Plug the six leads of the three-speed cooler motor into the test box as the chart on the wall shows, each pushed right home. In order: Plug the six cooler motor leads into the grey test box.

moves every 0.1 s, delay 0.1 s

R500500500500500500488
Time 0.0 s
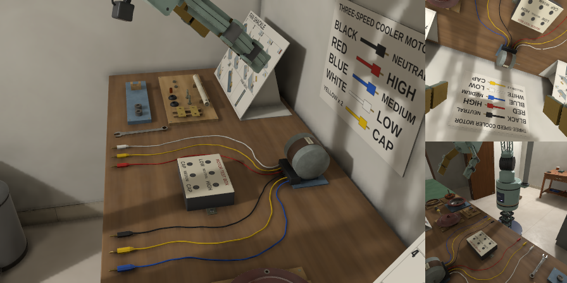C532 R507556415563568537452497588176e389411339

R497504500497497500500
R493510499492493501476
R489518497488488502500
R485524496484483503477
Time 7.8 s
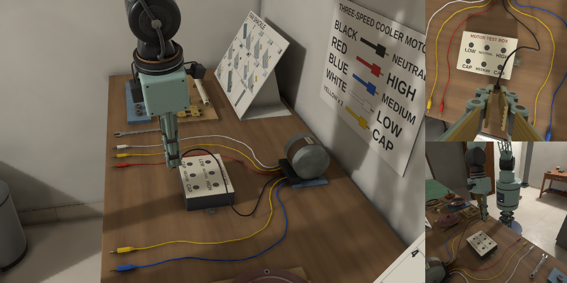C532 R477623427507598519527517405011e428436376

R526508527503499480500
R523512527502499479500
R520516524501499479500
R516519520500499480500
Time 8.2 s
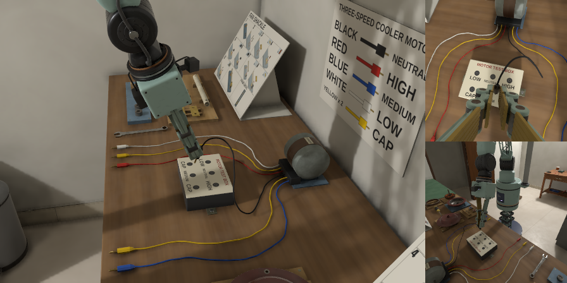C532 R486625437529593524532514406011e426440385

R511521516499499483500
R506520510498498486500
R502516505498499489500
R500511503499499493500
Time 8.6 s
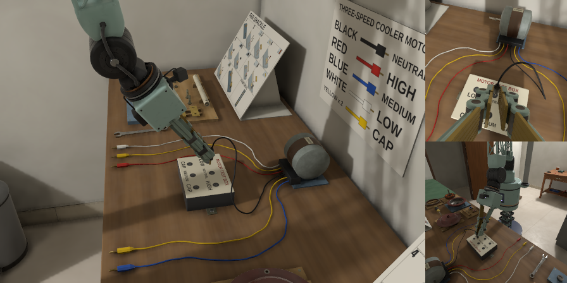C532 R493633445552582524537504407011e427450400

R499508501
hold
R499501500
hold
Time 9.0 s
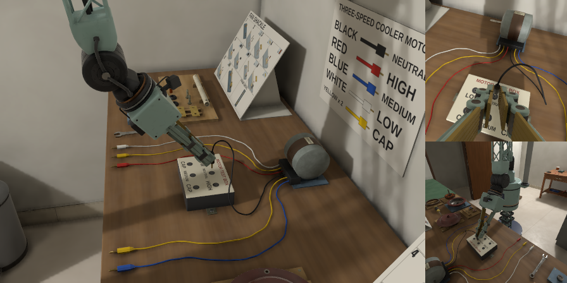C532 R493636446557579523538500407011e428455405

hold
R500504500500500499500
R500508500
R500512500
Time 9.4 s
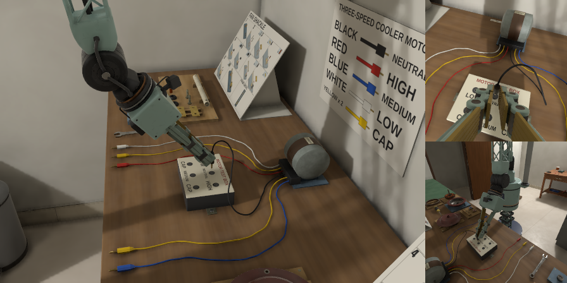C532 R493637446557579523538500407011e428455405

R500512500
R500511500
R500510500
R499509500
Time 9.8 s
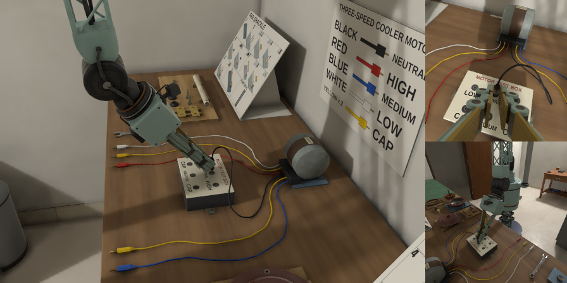C532 R493641446557578523538500407011e430459409

R500510500
R500509500
R500511500
hold
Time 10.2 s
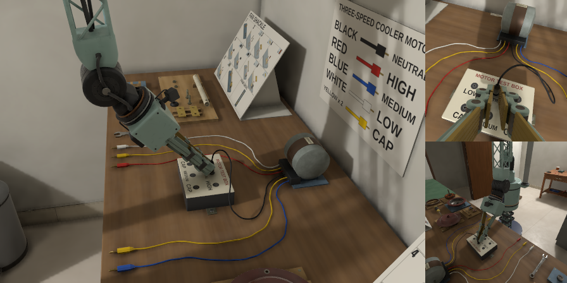C532 R493644446558578524538500407011e431462411

hold
R500506500
R500505500
R500502500
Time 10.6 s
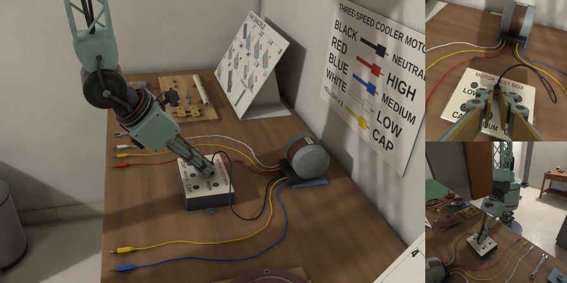C532 R493645446558578524538500407011e431462411

R500499500
hold
hold
R499499500
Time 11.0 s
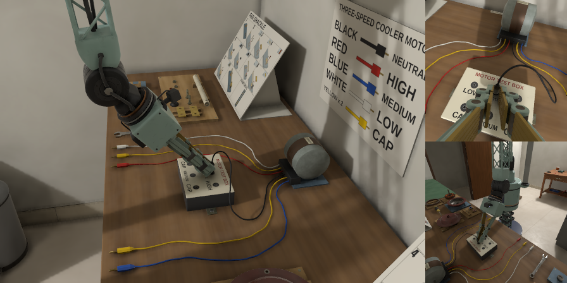C532 R493644446557579523538500407011e431462410

R499499500500500500522
hold
hold
hold
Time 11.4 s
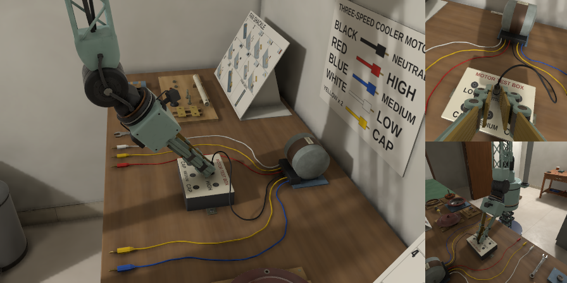C532 R493644446557578524538500407017e431462410

hold
R495493499500500501500
R487483499501500502500
R480476501502501507500
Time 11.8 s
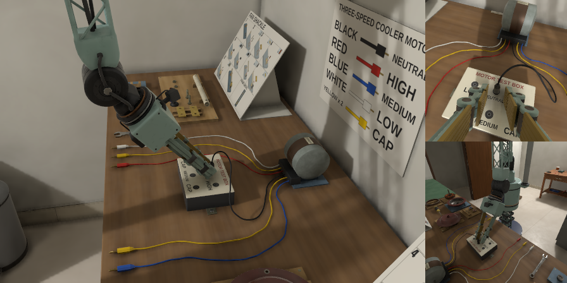C532 R492644446557579524538500407034e431461410

R477478504503503513500
R475481509503503517500
R472482514503503519500
R470484518502502521500
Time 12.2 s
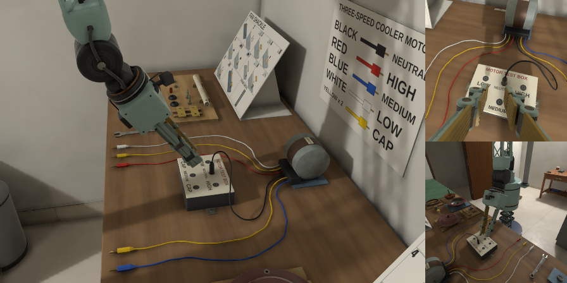C532 R484635447548584525535508407034e423449401

R468487521501502522500
R468490526501501522500
R468491530500500521500
R469491533499499521500
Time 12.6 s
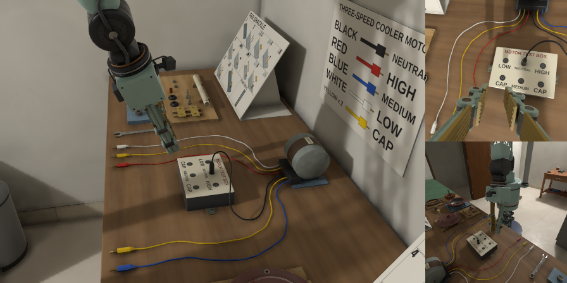C532 R469630455522594526526519405034e419443396

R469494533498499522500
R470500532498498522500
R471503531497498522500
R472505531496498521500
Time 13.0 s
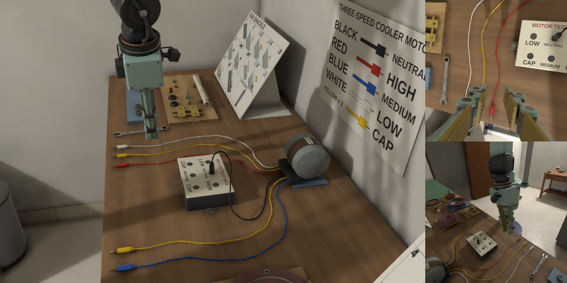C532 R456628468495598521521522405034e420446400

R473508530496497521500
R474510528495497520500
R477512526494497520500
R479514525494497520500
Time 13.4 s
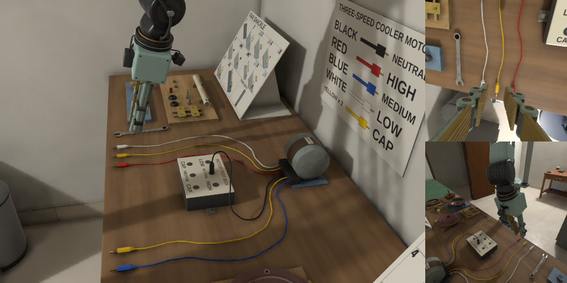C532 R446630478472595514519519404034e426458411

R482517522493497520500
R484518519492498519500
R486519517492498519500
R489520513492497518500
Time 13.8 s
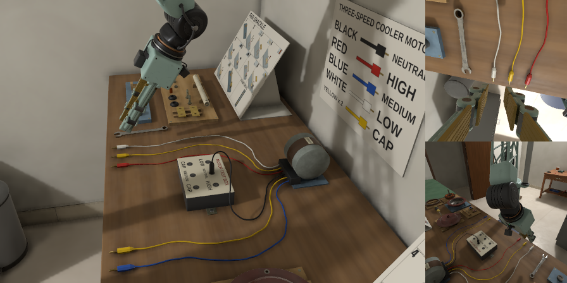C532 R437636489446584499519510402034e434479425

R492520509492497516500
R495518505493498513500
R497514502495499510500
R498509501497500507500
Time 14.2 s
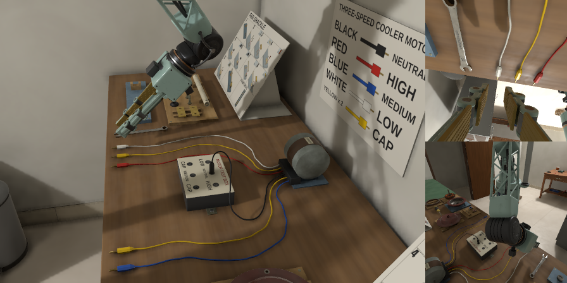C532 R434643493431571486522502402034e441503435

R499506501498500505500
hold
hold
hold
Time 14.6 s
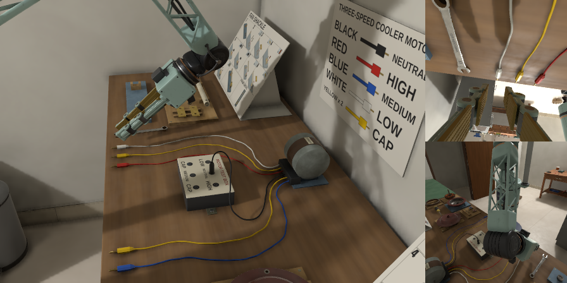C532 R433646493426565483523500403034e444511438

R500509500500501500500
R500517499
R500522499
R500520500
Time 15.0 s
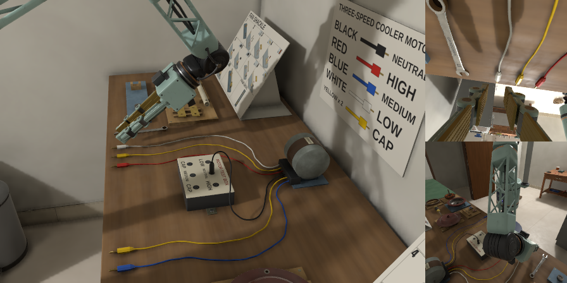C532 R433649493426565483522500402034e444514438

R500515501
R500510501
R501504500
hold
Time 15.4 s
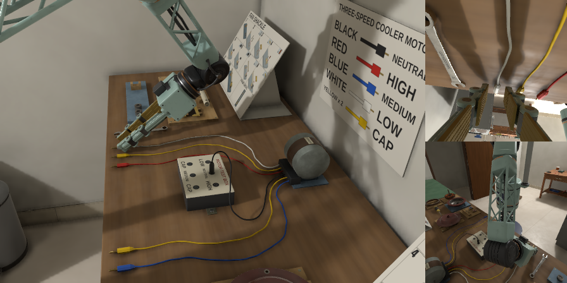C532 R433656493425564483522500402034e446519440

hold
R500500500500500500466
hold
hold
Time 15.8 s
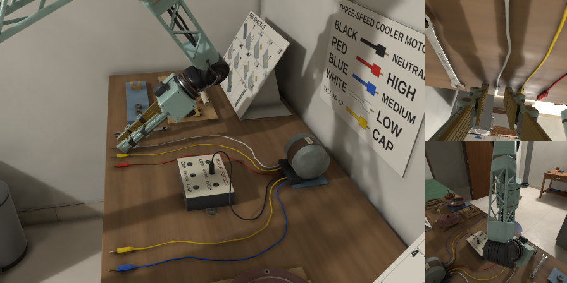C532 R433656493426565483522500402034e446519439

hold
hold
hold
hold
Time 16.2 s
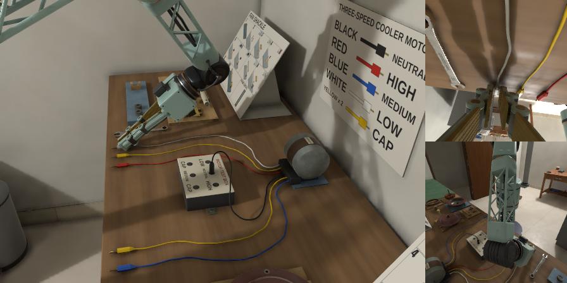C532 R433656493426565483522500402012e446519439

hold
R501491498503501497500
R503481496506503493500
R507471493508504489500
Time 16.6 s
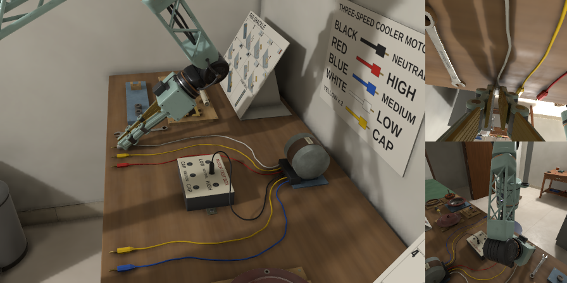C532 R433654493426566485521502402011e445517439

R511469491509504487500
R515468488509504486500
R517468486509505485500
R520470485509505484500
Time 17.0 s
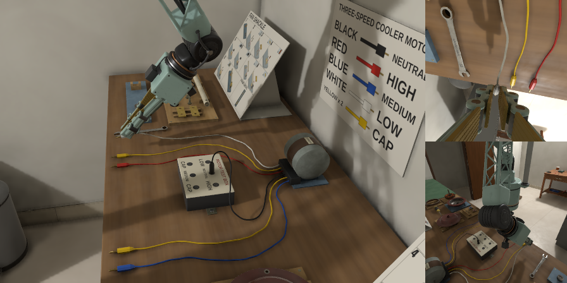C532 R438642488439579501515513402011e442491428

R523472484509504482500
R526475483508504481500
R527478482507504481500
R529481481506503481500
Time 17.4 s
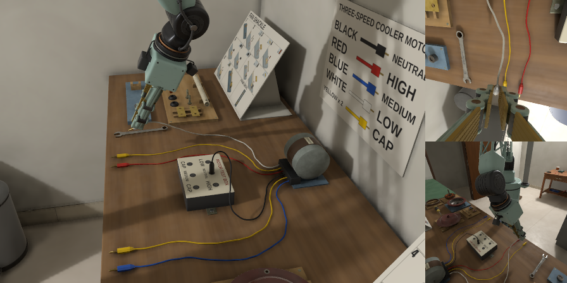C532 R448631481460590517512524404011e435466412

R531484481505503481500
R532487481504503480500
R533490481504503479500
R533494481503503479500
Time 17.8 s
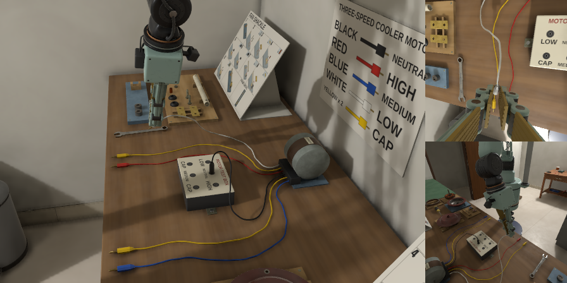C532 R461624473486595527515529406011e428450399

R533497482502502479500
R532501483500501479500
R531504483499501478500
R530508485498501478500
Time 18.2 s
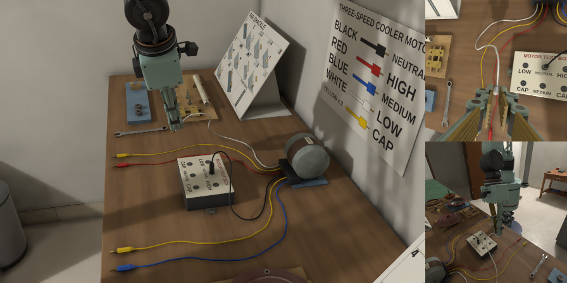C532 R475623466513594531521528406011e423443393

R527512485497500478500
R522519484496498478500
R520520489495498478500
R514521493495498480500
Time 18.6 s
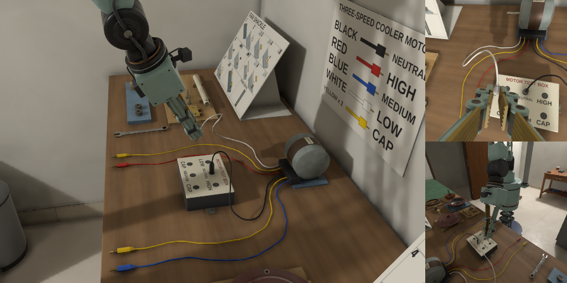C532 R486626461536589529529519406011e422445397

R510521496494497483500
R505518498494497486500
R501514500495498489500
R499510501497499493500
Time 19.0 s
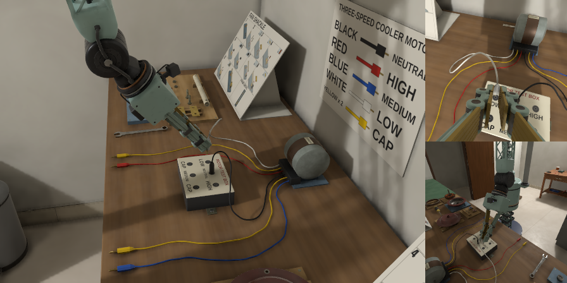C532 R490634458554580526537505407011e423454408

R499507501498499496500
hold
hold
hold
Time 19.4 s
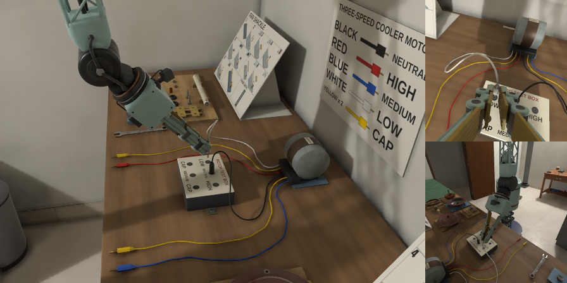C532 R490636458560576524538500408011e422458413

hold
hold
R500504501
R500508501500499499500
R500511501
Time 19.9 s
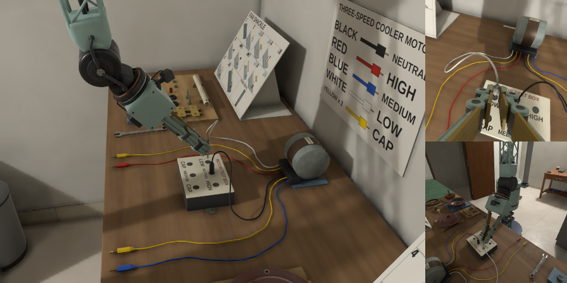C532 R490637458560576524538500408011e422458413

R499512500
R500511500
R500510500
R500510500
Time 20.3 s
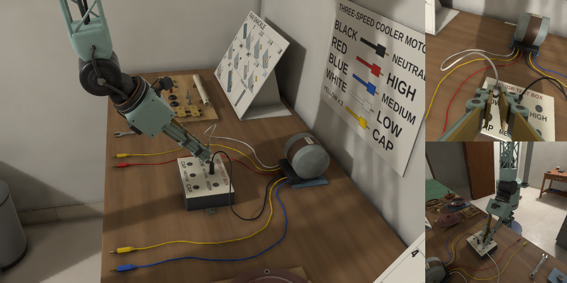C532 R490641458561576525539499408011e424462416

R500510500
R500509500
R500511500
hold
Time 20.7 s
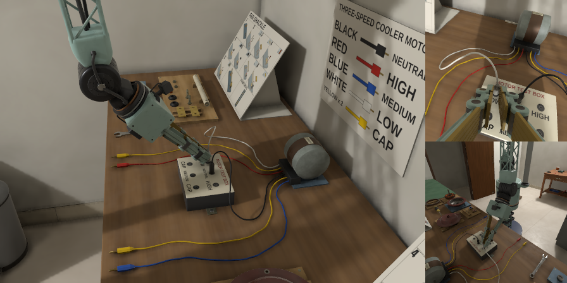C532 R490644458561575525539499408011e425464418

hold
R500506500499500502500
hold
hold
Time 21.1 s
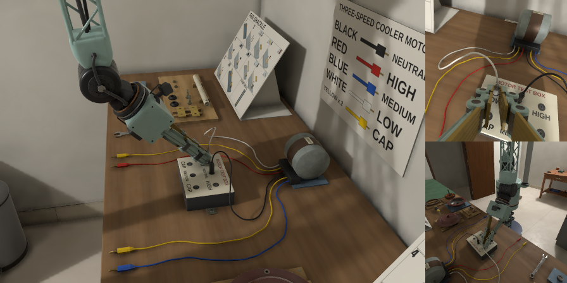C532 R490644458562575525539499408011e426465419

R500502500
R500499500
hold
R500499500
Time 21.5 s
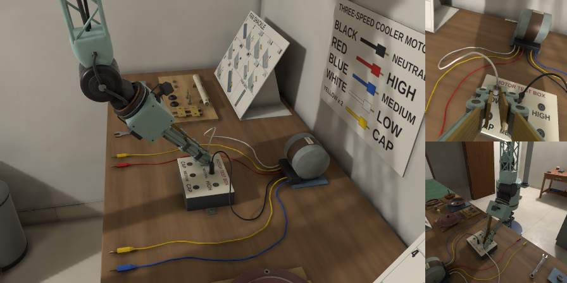C532 R490644458561575525539499408011e425465418

hold
hold
R500499500500500500522
hold
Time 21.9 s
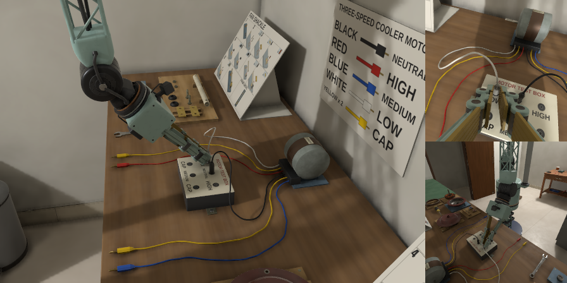C532 R490644458561576525539499408011e425465418

hold
hold
hold
hold
R495494499500500501500
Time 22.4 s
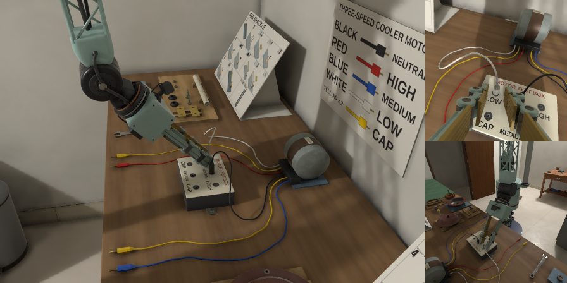C532 R490644458561576525539499408034e426464418

R487484497501500503500
R480476496502500507500
R478478497502502513500
R477481499502503518500
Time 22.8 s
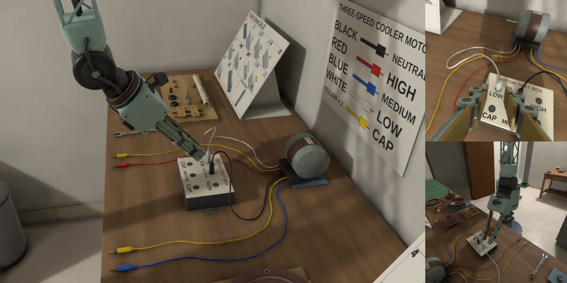C532 R485638457557578526539503408034e422458413

R474482501502502520500
R472484503502501521500
R471487505501501522500
R472490507500501523500
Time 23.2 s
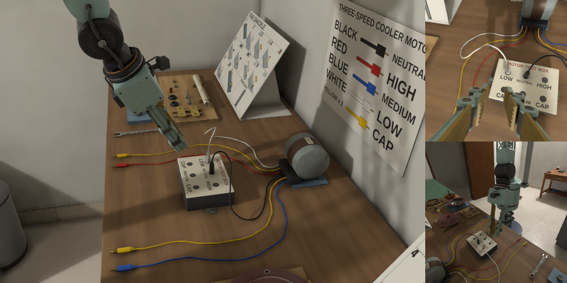C532 R473630457535590527532515407034e418446401

R471493508499500523500
R472494510498500522500
R473496511497499522500
R475500510497499522500
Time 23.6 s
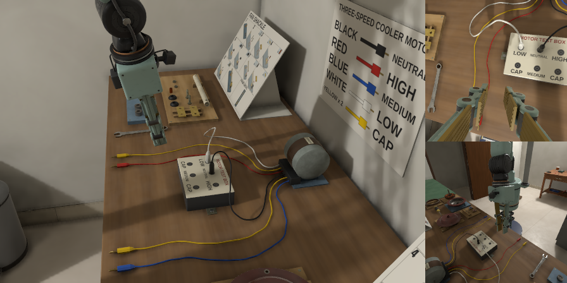C532 R461628460508597524525522406034e418442396

R476503510496499522500
R476505509495498522500
R477508509494498521500
R480511509494498521500
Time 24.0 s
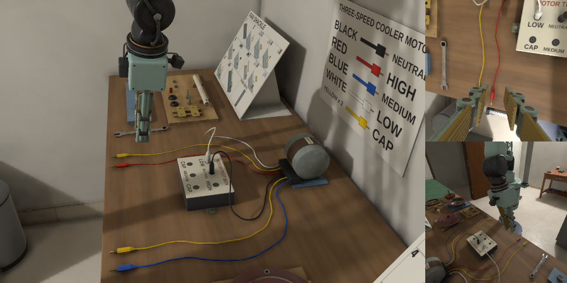C532 R451629464480597517520521404034e424448399

R481512509493497521500
R484514508492497521500
R485516507492497520500
R487517505492498519500
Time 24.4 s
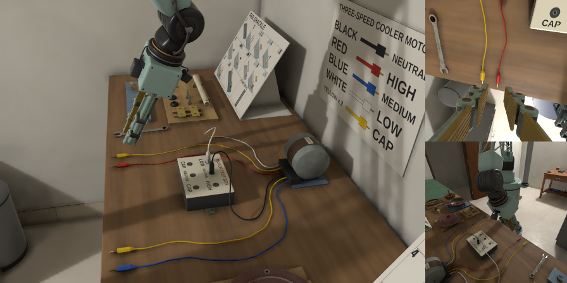C532 R443634468455589504519514403034e434462409

R489519505491497519500
R491520504491497518500
R493520503491497517500
R495517501492498514500
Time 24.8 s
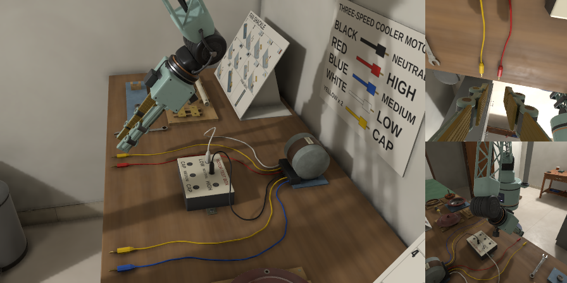C532 R439641469435575490521505402034e444483420

R498514500494499511500
R499510500496499507500
R500506500498499505500
R499503500
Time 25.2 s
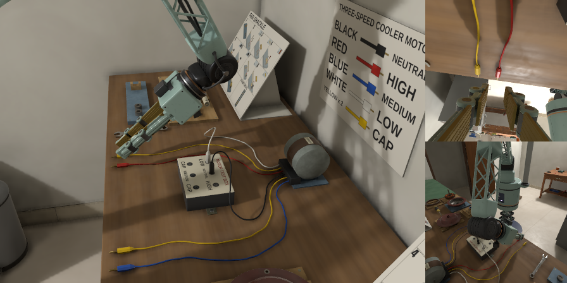C532 R439645469427566483522500403034e450500426

hold
hold
hold
R500508500500501500500
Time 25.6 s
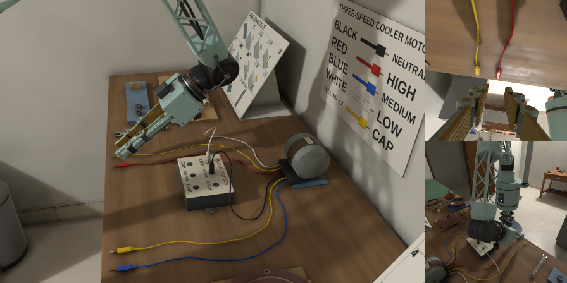C532 R438646469425564482523500403034e451502427

R500516500
R500521500
R500520500
R500516500
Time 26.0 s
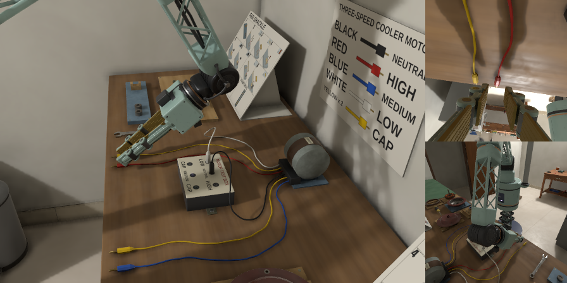C532 R438651469425564483522500403034e452506428

R500510500
R500503500
R500501500
hold
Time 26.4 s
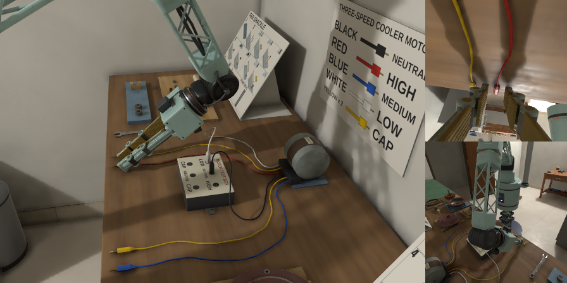C532 R438656469425564483522500402034e453510429

R500500500500500500466
hold
hold
hold
hold
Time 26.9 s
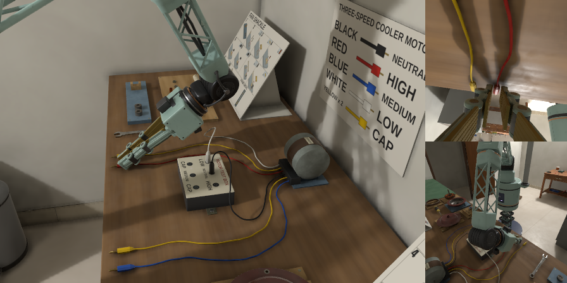C532 R438656469425564483522500402016e453510429

hold
hold
hold
R501491499502501496500
R503482497505502493500
